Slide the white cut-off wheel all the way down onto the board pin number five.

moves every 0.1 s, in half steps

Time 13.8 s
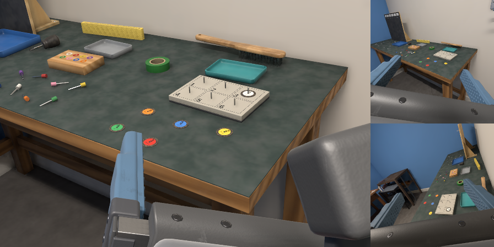C531 R593519434403507521522519596110e717570334 L505540302489507599594532508110e619555186

R503496498 L503496498500500500496
L505500511497498499500
L509504530494498499490
L513508555491496496500
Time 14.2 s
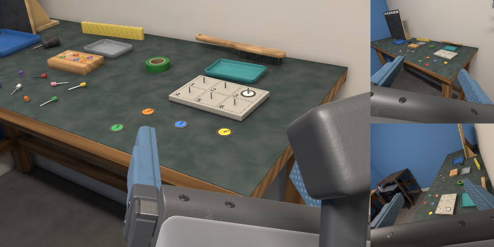C531 R593519434403507521522519596110e717570334 L506541307488510599595531508100e618555186

R502498499 L518514578486492492492
L522518592481492493500
L523520599480492491493e446508519
L523520601480490491500e448522541
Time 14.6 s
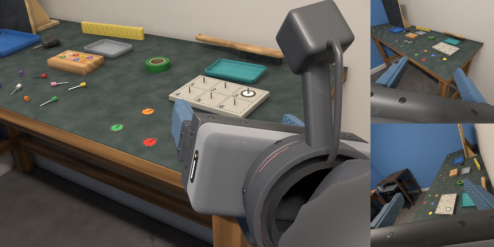C531 R593519435403507521522519596110e717570334 L509546327484523596596526510085e609555187

L524520603480490491492e456534562
L524522603480490491500e467544584
L523522601480492491493e479550602
L523524601479492492500e484552615
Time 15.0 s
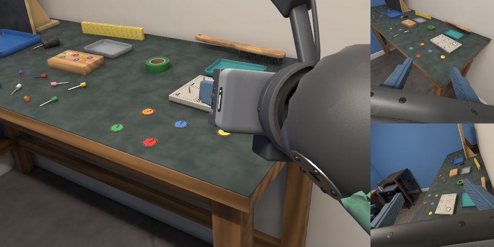C531 R593519435403507521522519596110e717570333 L514551349479538590597522513070e603563203

L524524603479490492493e488550625
L524524603479490492500e492544627
L523524599480490491492e493536626
L523526599480490491500e493530626
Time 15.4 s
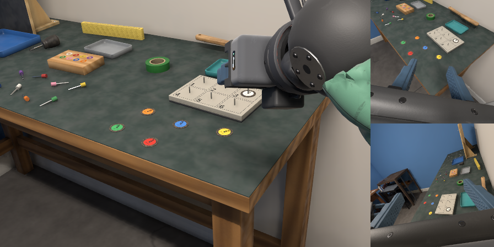C531 R593519435403507521522519596110e717570333 L518557371476552582597518517055e602573228

L523528601480492491493
L523528601479492492500e522524653
L524528600479490492496e541518662
L523528599480490491500e555510666
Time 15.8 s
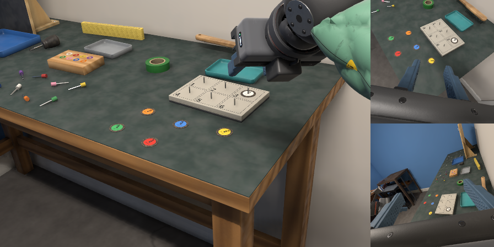C531 R593519435403507521522519596110e717570333 L521563390475563573597515521044e606578257

L524530600480490491500e549498660
L523534599480490491500e539490647
L521534595481492493500e544478647
L522536597480492491500
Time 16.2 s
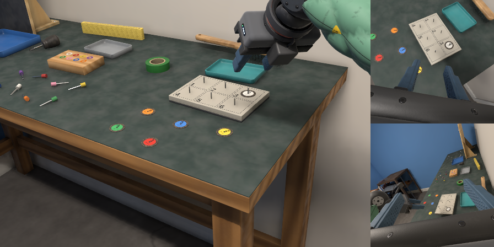C531 R593519435403507521522519596110e717570333 L526572414476576561596511525044e617576288

L523538599479490492500
L519540587481490493500
L519536580484492493500
L514530562487494494500e517466588
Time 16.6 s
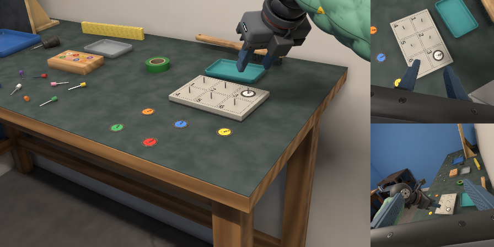C531 R593519435403507521522519596110e717570333 L530581433477584548595509530044e619570309

L512520542491496496500e525470574
L509510523494498499500e510482543
L505502509e496492521
Le492496510
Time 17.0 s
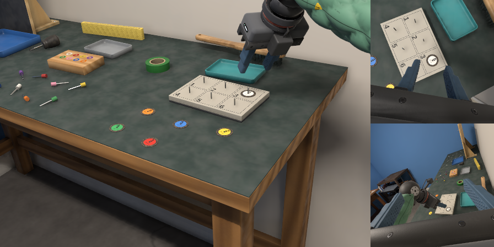C531 R593519435403507521522519596110e717570333 L531584437477586545595509531044e623566318

hold
hold
L503496498
L503496501499498498500
